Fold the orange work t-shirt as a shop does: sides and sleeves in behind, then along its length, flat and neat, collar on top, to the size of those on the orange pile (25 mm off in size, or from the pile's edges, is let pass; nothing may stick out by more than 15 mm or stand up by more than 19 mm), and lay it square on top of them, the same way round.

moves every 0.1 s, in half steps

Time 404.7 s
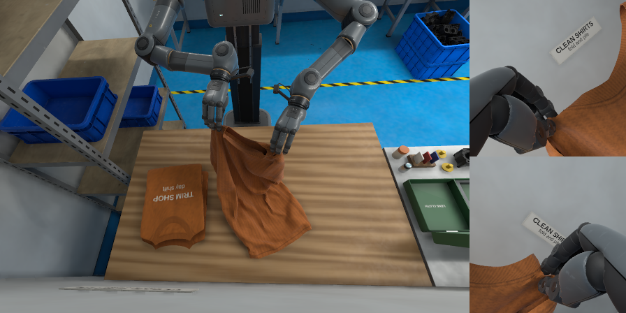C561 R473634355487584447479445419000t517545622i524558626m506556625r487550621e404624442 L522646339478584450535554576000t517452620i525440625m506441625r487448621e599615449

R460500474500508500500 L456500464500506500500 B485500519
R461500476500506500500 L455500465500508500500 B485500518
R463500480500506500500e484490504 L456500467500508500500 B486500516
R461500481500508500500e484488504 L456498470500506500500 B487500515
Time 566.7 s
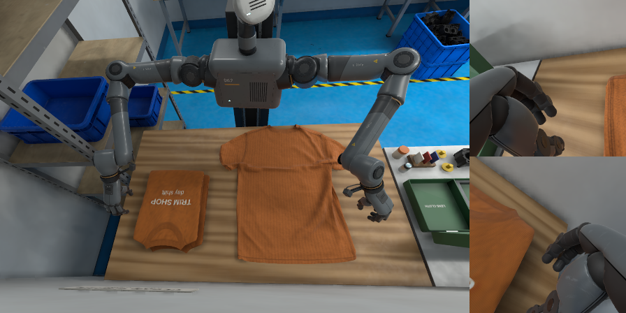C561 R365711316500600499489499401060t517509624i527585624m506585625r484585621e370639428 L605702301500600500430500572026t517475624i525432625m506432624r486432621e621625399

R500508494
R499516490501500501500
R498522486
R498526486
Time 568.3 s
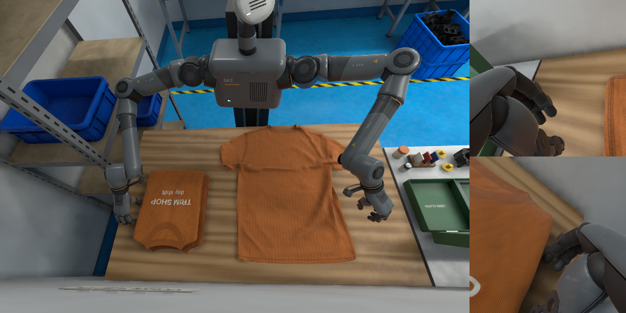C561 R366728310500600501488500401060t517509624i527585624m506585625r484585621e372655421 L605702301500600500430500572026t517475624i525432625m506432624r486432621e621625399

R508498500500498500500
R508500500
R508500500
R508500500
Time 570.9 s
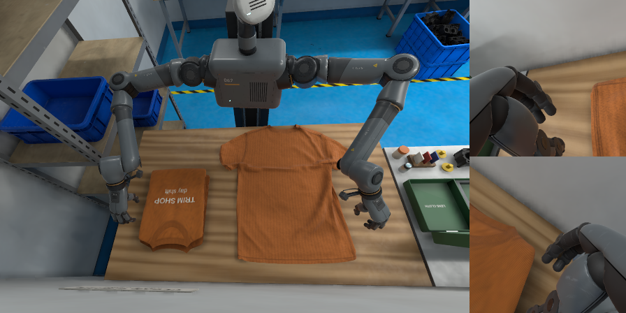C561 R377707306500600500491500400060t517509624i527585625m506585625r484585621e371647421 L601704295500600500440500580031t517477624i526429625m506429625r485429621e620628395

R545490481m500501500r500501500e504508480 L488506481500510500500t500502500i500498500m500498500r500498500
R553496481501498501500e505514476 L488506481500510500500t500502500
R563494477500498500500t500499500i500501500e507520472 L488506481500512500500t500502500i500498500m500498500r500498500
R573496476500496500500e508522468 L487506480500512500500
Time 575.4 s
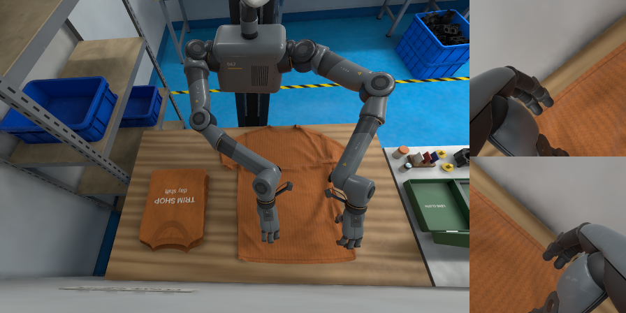C561 R515714291500600500508500400070t517504624i527590625m506590624r484590621e453665387 L582714285500600501501499600059t517491624i527416625m506415625r484415621e610642395

B436500501
B437500501
B439500501
B445500501
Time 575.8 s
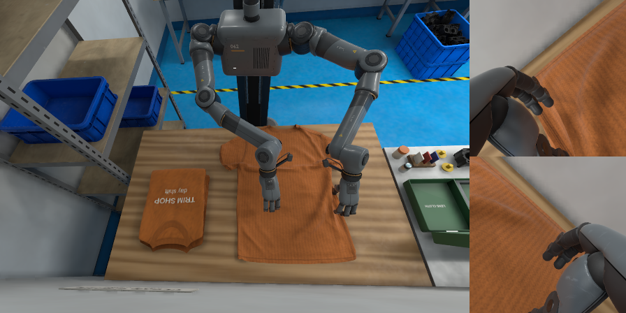C561 R519714322500600500508500400070t517504624i527590625m506590624r484590621e456665414 L586714317500600500500500600059t517491624i527416625m506415625r484415621e613642423

B452500501
B461500500
B471500500
B483500500
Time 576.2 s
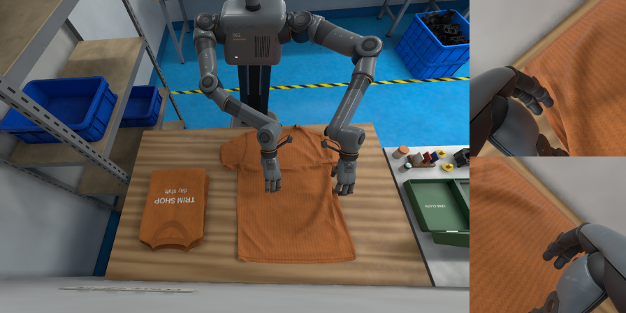C561 R521714340500600499508500400070t517504624i527590625m506590624r484590621e458665432 L588714335500600500500500600059t517491624i527416625m506415625r484415621e615642441

hold
hold
hold
hold
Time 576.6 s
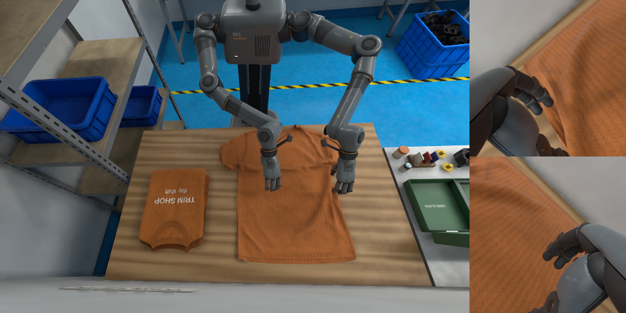C561 R521715340500600500508500400070t517504624i527590625m506590624r484590621e458665433 L588715335500600501500499600059t517491624i527416625m506415625r484415621e615642443

hold
hold
hold
hold
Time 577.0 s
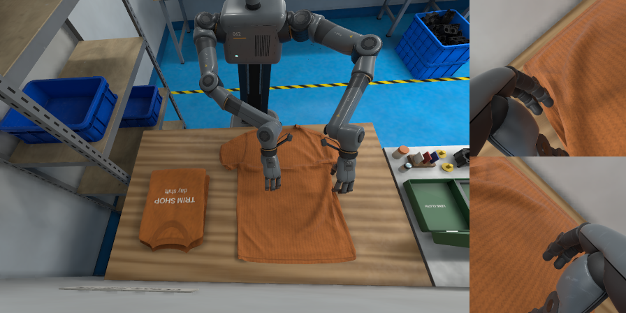C561 R521714341500600500508500400070t517504624i527590625m506590624r484590621e458665433 L588714336500600500500500600059t517491624i527416625m506415625r484415621e615642443

hold
hold
R501500501500498500500m500501500r500501500 L499498514i500501500m500501500r500501500
R506504500 L499500528i500501500m500501500r500502500
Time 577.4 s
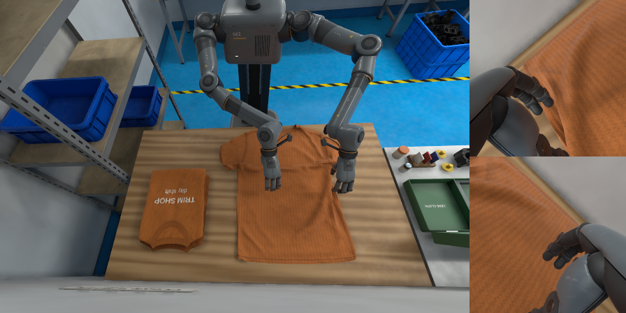C561 R521714341500600500509500400070t517504624i527590625m506590624r484590621e458665433 L588714337500600500500500600059t517491624i527416625m506415625r484415621e616641443

R507506502500496500500 L500500538t500495500i500503500
R508506503 L498500542t500499500i500502500m500502500r500502500
R508508503500496500500 L498500548t500496500i500503500
R510508502500494500500i500501500 L496500552t501489499i499507500m500505500r500502500
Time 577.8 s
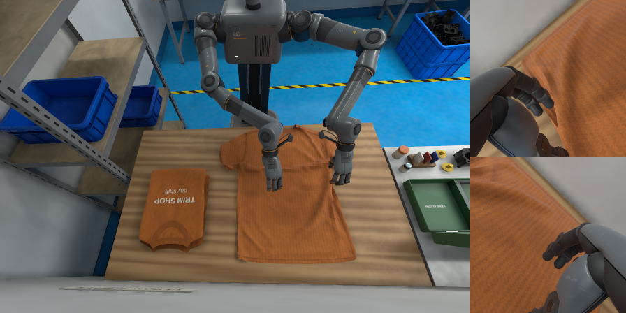C561 R523716341500600500511500401070t517504624i527590625m506590624r484590621e460665434 L588714346501600500500500600054t517489624i527418625m506417625r484418621e620639450

R510510502500494500500i500500499 L498500554499502501500t500499500i500501500m500501500
R508510503499494499500 L498502557t500492499i500505499m500504499r500503500
R508512503 L496502558t500503500i500499500m500501500
R507512502500496500500 L495500559t500501500i500501500m500502500r500503500
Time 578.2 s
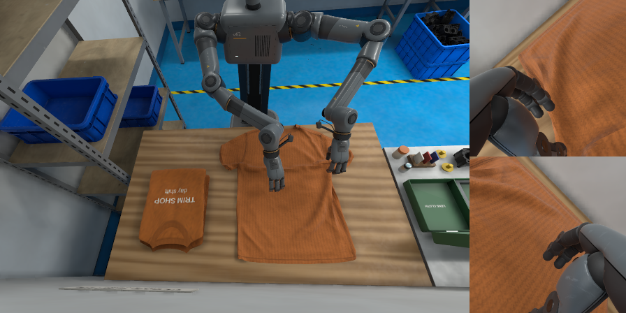C561 R525718342500600500515500401070t517503624i528590624m506590624r484590621e461666434 L587715358500600499501501600043t517482623i526423624m506421624r484420621e625636459

R507512502500494500500i500500501 L494502562
R506514500500494500500 L496504564t500499500i500502500m500502500r500503500
R503514500500496500500 L497504565t500497500m500501500
R503514500500496500500 L496506566t500490499i500505500m500502500r500503500
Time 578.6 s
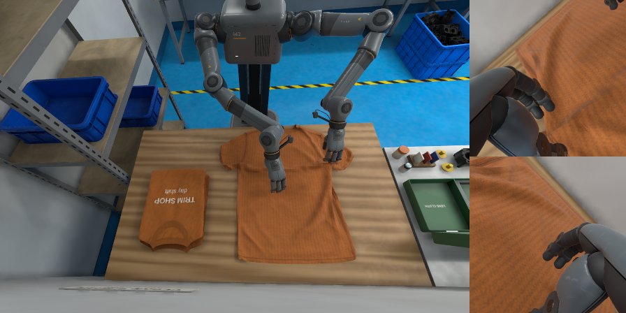C561 R526721342500600500519500402070t517503624i528590625m506590624r484590621e462667435 L586715370500600499501501600044t517483623i526423625m506422624r485423621e629631468

R501516501500496500500 L494510568t500499500i500501500m500501500
R501516501 L494514571501500501500t500492499i500506500m500504500r500502500
R503516500500496500500 L494516565t500502500i500501500m500502500
R503516500 L495520559t500498500i500502500m500501500r500502500
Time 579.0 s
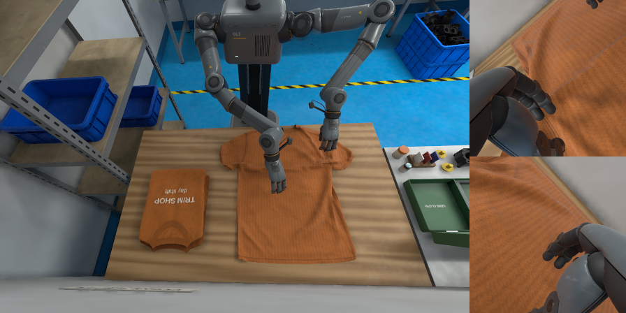C561 R527725342500600500522500403070t517503624i527590625m506590624r484590621e464668435 L585718387500600499501501600033t517476623i526428625m506425624r485425621e630627477

R500516500500498500500 L495522548t500503501i500499500m500501500
R500516500500498500500 L494522535i500499500
R500514500 L495528524
R500512500499498499500 L496532517m500501500
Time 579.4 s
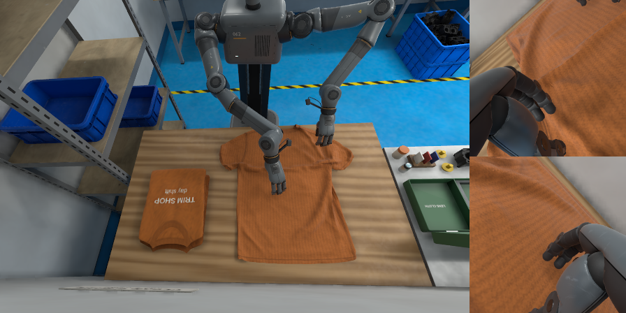C561 R527729342500600500524500403070t517503624i527590625m506590624r484590621e465669436 L584724395500600499501501600036t517479624i526427625m506426624r485427621e630626479

R500512500 L498534510
R500510500500498500500 L498534507
R501506501 L500520503
hold
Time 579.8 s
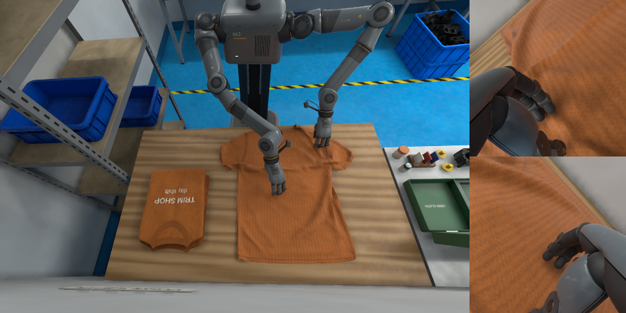C561 R527731342500600500525500403070t517503624i527590625m506590624r484590621e466670436 L583730397500600500501500600036t517479624i526427625m506427624r485427621e631630477

R500500500
hold
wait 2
R500502500
R499504499
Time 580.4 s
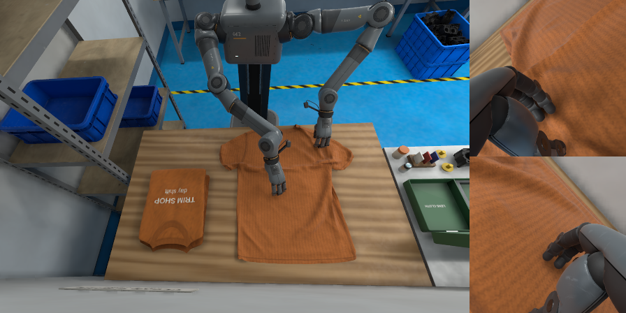C561 R527731342500600500525500403070t517503624i527590625m506590624r484590621e466670437 L584730397500600500501500600036t517479624i526427625m506427624r485427621e631630477

R499506499
R500508500
R501508501
R500506500e502494496
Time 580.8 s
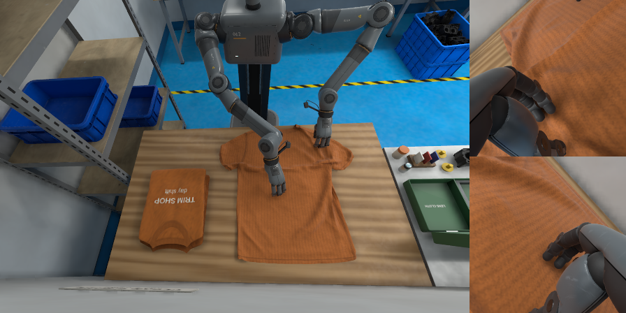C561 R527732342500600500525500403070t517503624i527590625m506590624r484590621e467670437 L584730397500600500501500600036t517479624i526427625m506427624r485427621e631630477

R500508500e502490496
R500500500e503504503
hold
hold
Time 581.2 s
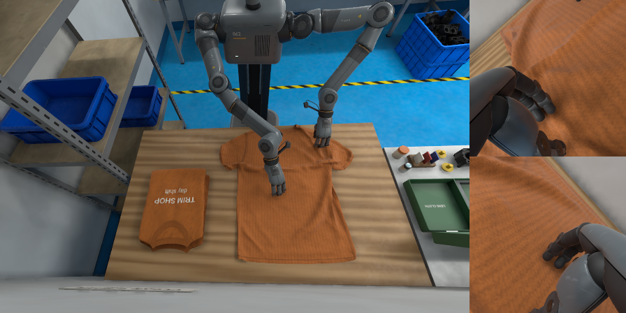C561 R527732341500600499525500403071t516503624i527590625m506590624r484590621e467670437 L584730397500600500501500600036t517479624i526427625m506427624r485427621e631630477

hold
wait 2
Ri500500499
R500502500501500499500m500500501
R500504500
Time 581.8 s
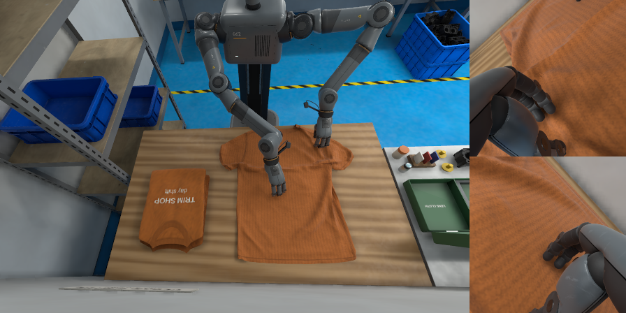C561 R527732341500600500525500403070t516503624i527590624m506590624r484590621e467670437 L584730397500600500501500600036t517479624i526427625m506427624r485427621e631630477

hold
R500506503
Ri500500501
hold
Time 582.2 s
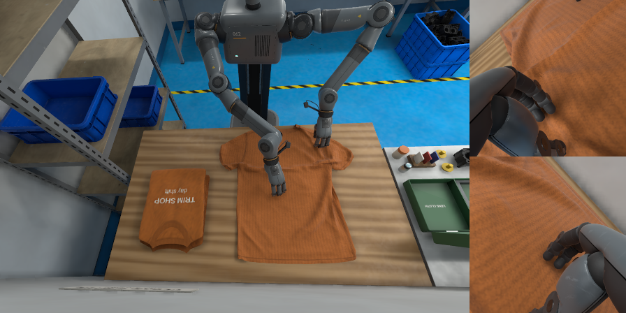C561 R527732342501600499525499403071t516503624i528590624m506590625r484590621e467670437 L584730397500600500501500600036t517479624i526427625m506427624r485427621e631630477

R500506500
hold
hold
Rm500501500
L500504497
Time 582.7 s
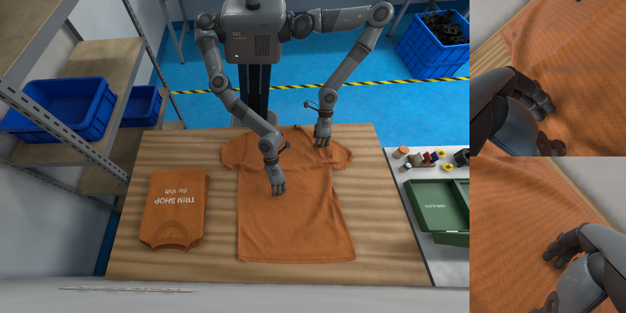C561 R527732341501600499525499403070t516503624i527590625m506590625r484590621e467670437 L583730397500600500501500600036t517479624i526427625m506427624r485427621e631630477

L500508497
Ri500501499 L500510497
R499508501 L500508497
Rt501500500 L500508500
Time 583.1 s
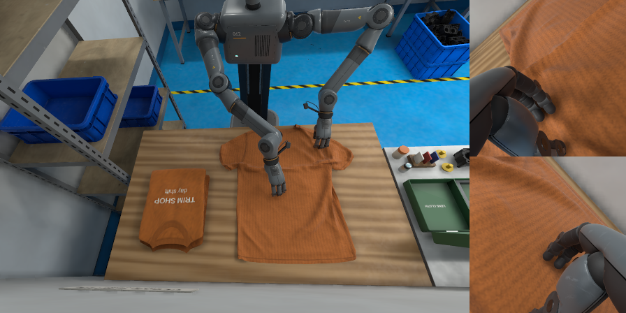C561 R527733341501600499525499403070t516503624i527590625m506590624r484590621e467670437 L584731396500600500501500600036t517479624i526427625m506427624r485427621e631631476

R500506503 L500508500
L500508500
R500506500 L500508500
L500500500
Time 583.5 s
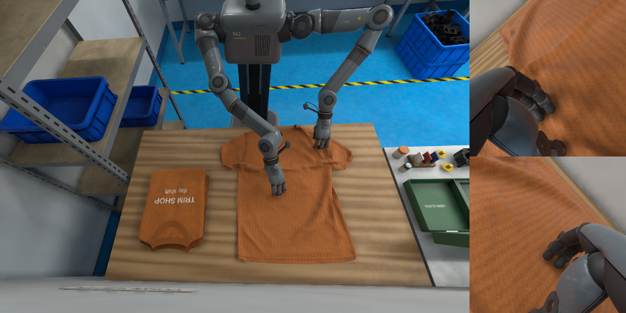C561 R527733342501600499525499403071t517503624i528590624m506591624r484590621e467670437 L584732396500600499501501600036t517479624i526427625m506427624r485427621e631632476

Ri500499501
Rt500501500
hold
hold
hold
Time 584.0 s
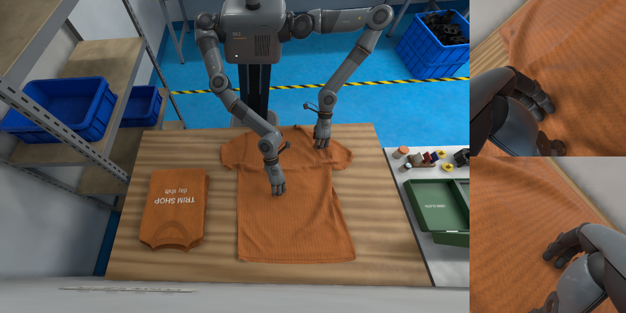C561 R527733341501600499525499403070t517503624i527590625m506590624r484590621e467670437 L583732397500600500501500600035t517479624i526427625m506427624r485427621e631632476

L503502503501500501500
R499508501 L507502510
L509504516503500500500t500501499
L511502517
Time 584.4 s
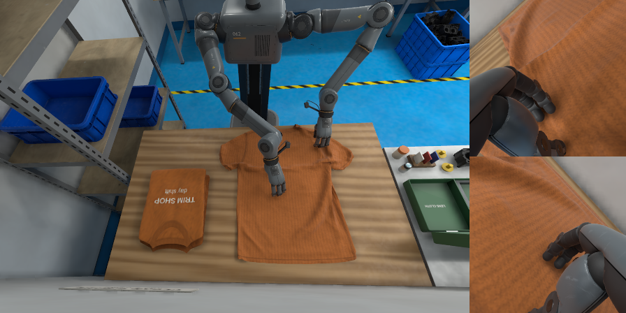C561 R527733341501600499525499403070t517504624i527590625m506590624r484590621e467670437 L585732399500600501501499600036t517479623i526427625m506427624r485427621e631630478

Rm500501501 L511502517
Ri500500499 L511504517500498500500
L512504516r500501500
Rt500500499 L512502516t500496500i500503500m500501500r500505500
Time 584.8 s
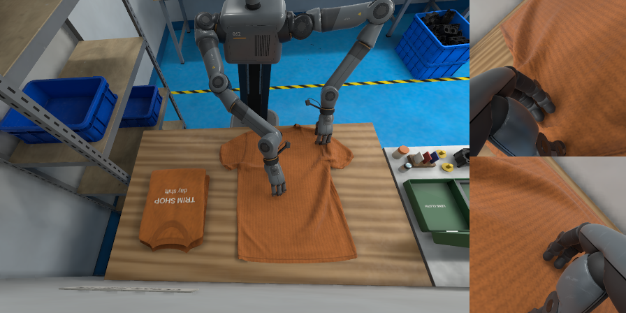C561 R527733341501600499525499403070t517504624i527590624m506590625r484590621e467670437 L587732403500600500501500600037t517480623i526426625m506427624r485428621e631628480

L511502517t501491499i500506499m500503499
L512504519t501487498i499508498m500504499
Rt499500500 L511504517t500492499i500506499r500503500
Rt500500501i500500501 L511502517t500498500i500502500r500503500
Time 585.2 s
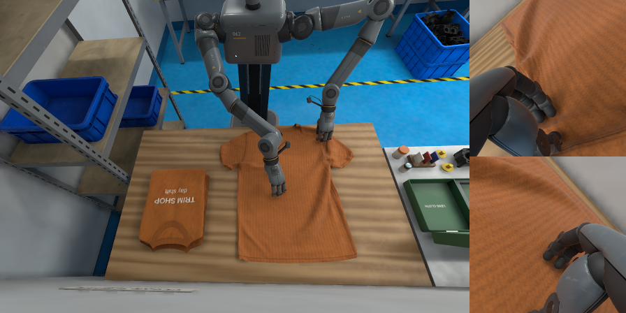C561 R527733341501600499525499403070t517503623i528590624m506590625r484590621e467670437 L589733407500600500501500600020t518469622i525433623m506430624r486433621e631625482

L508502514t499503501m500502501r500503500
Rm500502500 Lr500503500
L503502500t500503501
Lt500503501m500502500
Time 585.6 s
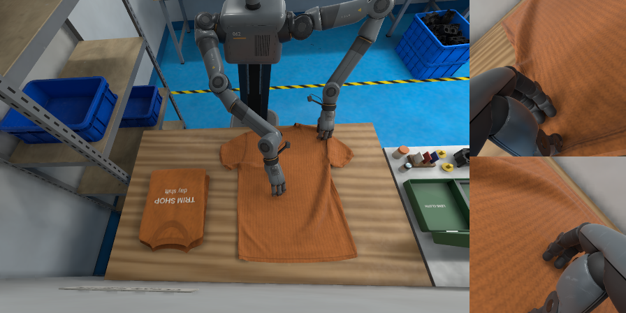C561 R527733341501600499525499403070t517503624i527590625m506590624r484590621e467670437 L590732408500600500501500600023t517472623i525433624m506430624r486436621e630623484

R500506500 Li500500501r500501500
hold
Lr500501500
R499500501t499500500i500501499 L501494499
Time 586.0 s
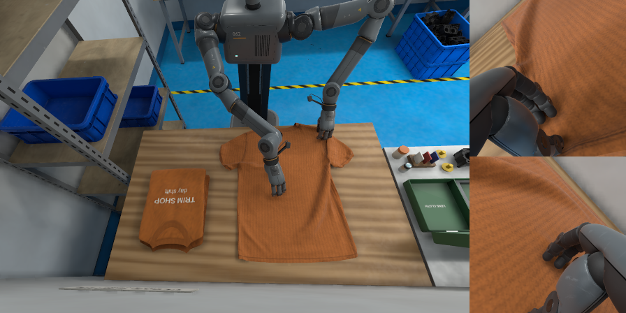C561 R527733341501600499525499403070t517503624i527590625m506590624r484590621e468670437 L590732409500600500501500600024t517473623i525433625m506431624r486437621e630623484

R496484501503500503500 L501478499t500502500i500499500m500501500r500498500
R494470500m500500501 L499464499t500503500i500498500m500498500r499494500
R490462501i500499500m500499500 L496458498t500503500i500497500r499493500
R483464502t501501500i500497501m500500499r500497500 L492458494t500503500i500497500m500497500r499494500
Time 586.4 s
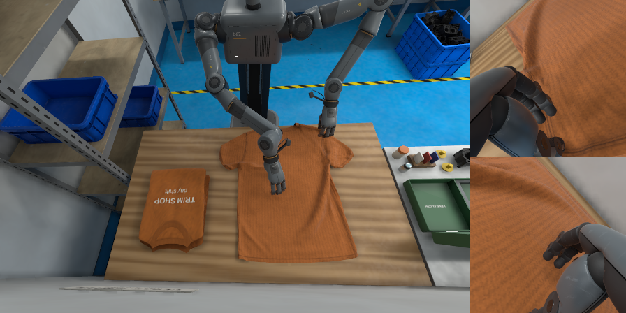C561 R526726342499600500525500403071t516503624i528590624m506591625r484590621e464669436 L590725408500600501501499600029t517476623i526430625m506430624r485431621e629618487

R477466502501502499500t501506500i500495500m500499499r500499500 L484458485
R470470503t501500500i500499500r500498500 L471460475t500502500i500498500r500498500
R460472507500502500500t500506500i500496500m500497500 L458462466500498500500i500499500m500499500
R451472509500504500500t500501500i500500501m500498500r500498500 L448464461t500502500i500499500m500499500r500499500
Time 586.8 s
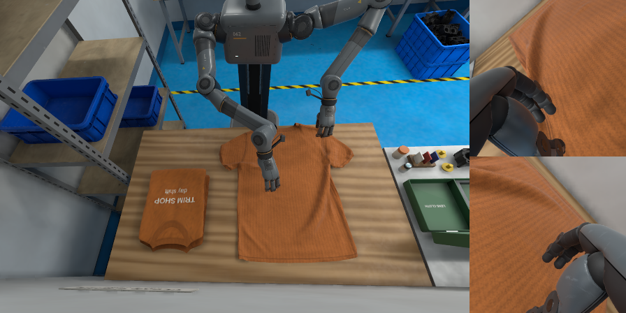C561 R520720343500600500524501403066t517506624i527587625m506590624r484588621e454669435 L584717403500600501500499600033t517478623i526428625m506428624r485428621e629617486

R442472510t500502500i500498500 L437464455499498499500
R433476513501504501500t500507500i500495500m500498500r500498500e430498504 L433470453i500499500m500499500r500499500
R427476515501504501500t500499500i500501500m500500501r500498500 L430478456500498500500
R424480518503504500500t500507500i500498500m500497500r500497500 L431484460500498500500t500501500i500499500m500499500r500499500
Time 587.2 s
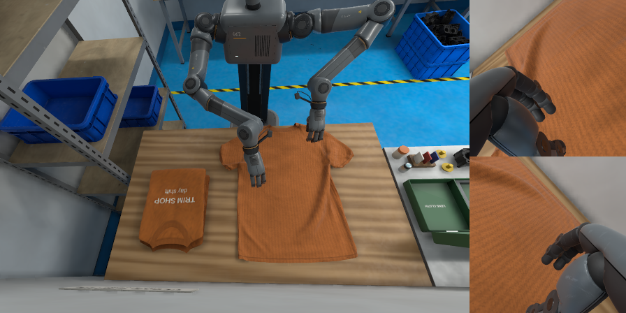C561 R503714346499600500520501402059t517510624i527584625m506588625r484586621e439669436 L568710392500600501498499600035t517479623i526427625m506427625r485427621e630628476

R421482518501506499500t500498500i500501500m500496500 L431488463
R423484516500506500500t500501500i500498500m500495500r500497500 L432492467i500499500m500499500r500499500
R424486515501504501500t500503500i500498500m500499500 L431494469
R429490514503504500500t500501500i500499500m500499500 L429494470t500501501i500499500m500499500r500499500
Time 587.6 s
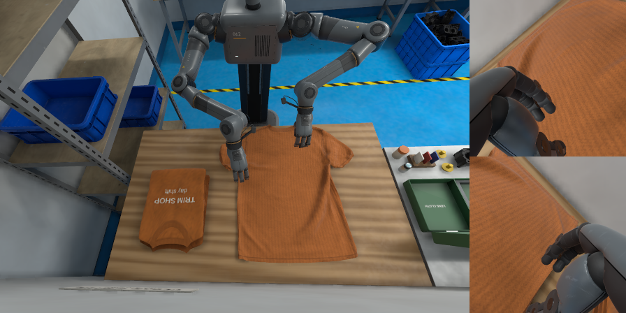C561 R488711349500600500517501401055t517512624i527583625m506584624r484583621e424671441 L554709386500600501498499600037t517480623i526426625m506426625r485426621e627640461

R431492514501504499500t500503500i500498500m500498500r500498500e448494523 L429494470499498499500e463540433
R436494516500504500500t500511499i499493500m500495500r500497500 L429496473t500501500
R436494516500506500500t500501500i500497500m500496500 L428496474
R438494516t500506499i500496499m500497500r500497500 L429496476
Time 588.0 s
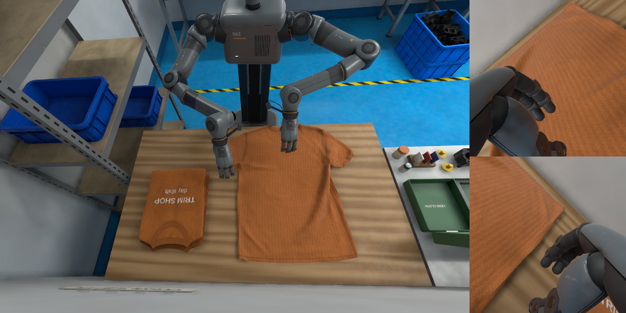C561 R474709353500600501513501401043t517519624i526578625m506580624r484580621e413670447 L538708379500600501497499600038t517481624i526426625m506426625r485426621e618649447

R441494513501504501500t500496500i500501500m500498500 L432496479
R443496514501504501500t500499500i500499500m500499500r500497500 L433498480i500499500m500499500r500499500
R446498515500504500500t500497500m500498500 L434498482
R450498513500504500500t499500500m500499500r500498500 L437500485e451512461
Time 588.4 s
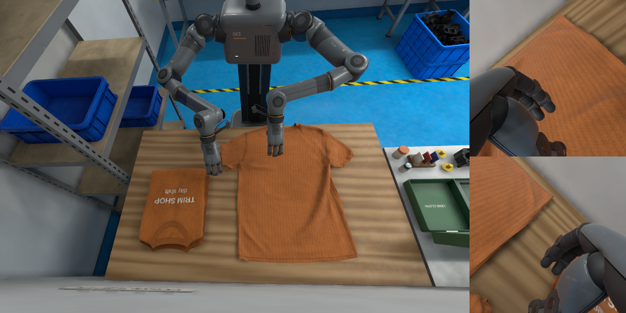C561 R460708356500600500510500400044t517517623i526577625m506578624r485577621e405670453 L522707374500600501497499600039t517481623i526425625m506425625r485425621e606655436

R454498512500504500500t500505500i500497500m500499500 L443500488
R458498511500504500500t500501500i500498500m500499500r500498500 L448498488
R463498510t500504500i500497500m500498500 L452498489
R474500507501502501500t500499500i500499500m500498500r500499500 L464500493
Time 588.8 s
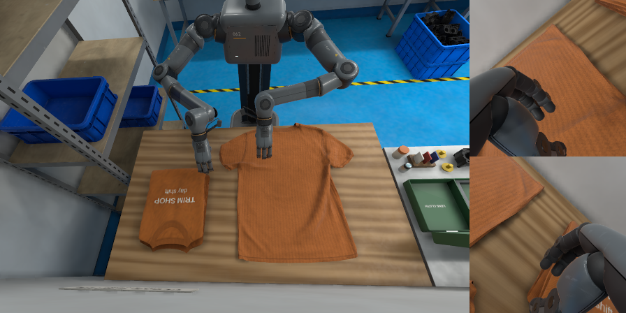C561 R451708358500600500507500400039t517520623i526574625m506576624r485575621e400669458 L510707372500600501497499600039t517481623i526425625m506425625r485425621e596657429

R487500504i500501500
Ri500501500
hold
hold
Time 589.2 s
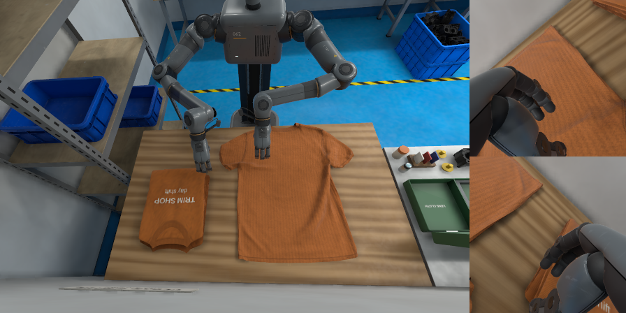C561 R450708359499600501507501400040t517519623i526575625m506575624r485575621e399669459 L510707371500600501496499600039t517481623i526425625m506425625r485425621e594658428

hold
hold
B505500497
B516500490
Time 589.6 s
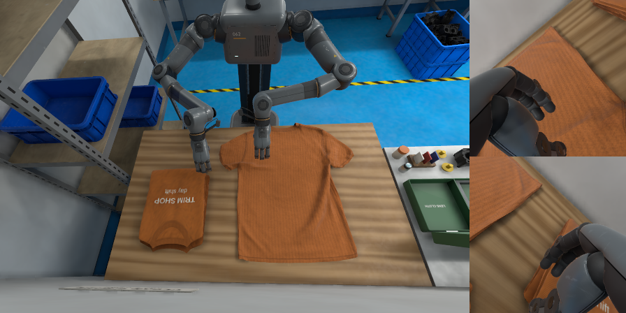C561 R450708358499600501507501400040t517519623i526575625m506575624r485575621e399669458 L509707371500600500497500600039t517481623i526425625m506425625r485425621e594658428

B528500482
R498506491501500499500 B538499474
R495506494 L495504494 B547499468
B554498465
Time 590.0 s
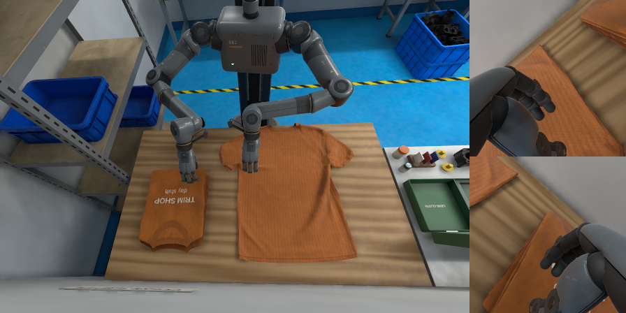C561 R434708345500600501498501400040t517519623i526575625m506575624r485575621e393669451 L494707353500600500505500600039t517481623i526425625m506425625r485425621e585658406

L497500500 B559498463
B562498461
B563498462
B560498463
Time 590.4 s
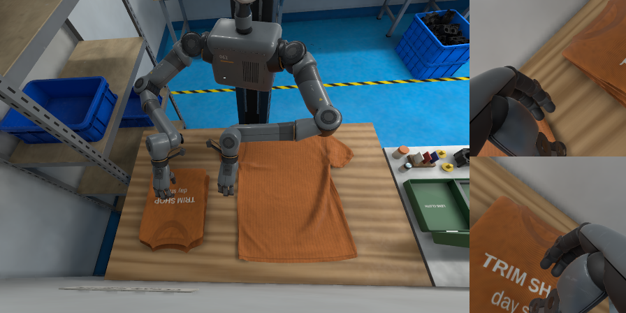C561 R409708328500600501487501401040t517519623i526575625m506575624r485575621e381668438 L470707328500600501517499599039t517481623i526425625m506425625r485425621e567658371

B555498465
B548498470
B539499476
L503496503 B529499483
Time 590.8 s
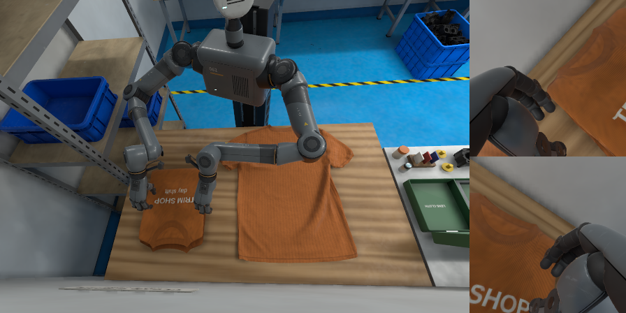C561 R390708318500600501478501402040t517519623i526575625m506575624r485575621e371668429 L450708313500600501525499597039t517481623i526425625m506425625r485425621e550658345

R504496502e499494499 L506496503 B518499490
Re499494499 B507500497
B501500506
B499500513
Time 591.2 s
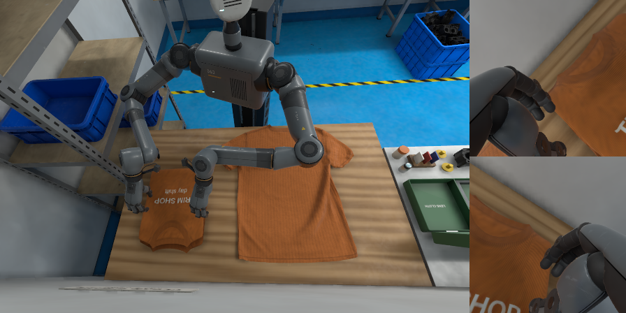C561 R389708315500600501478501403040t517519623i526575625m506575624r485575621e369668426 L449707310500600501526500597039t517481623i526425625m506425625r485425621e546658340

B500500522
R502502496 L502502496 B500500530
B500500538
B500500545
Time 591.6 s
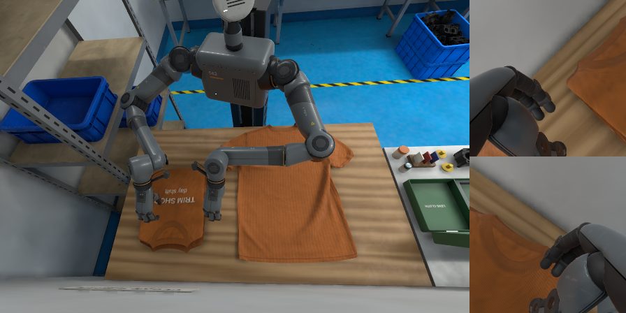C561 R403708306500600501487501401040t517519623i526575625m506575624r485575621e372668416 L463707307500600501516499599039t517481623i526425625m506425625r485425621e556658345

R504498502 B500500551
B500500557
B500500563
L503500500 B500500568
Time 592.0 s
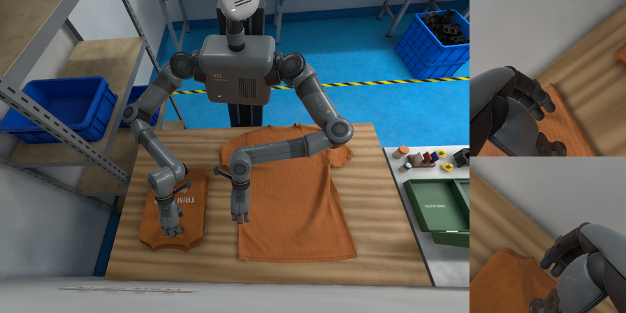C561 R426708294500600501503501400040t517519623i526575625m506575624r485575621e379668396 L486707304500600501501499600039t517481623i526425625m506425625r485425621e573658358

R503498500 B500500573
B500500576
B500500580
L500500500500498500500 B500500582
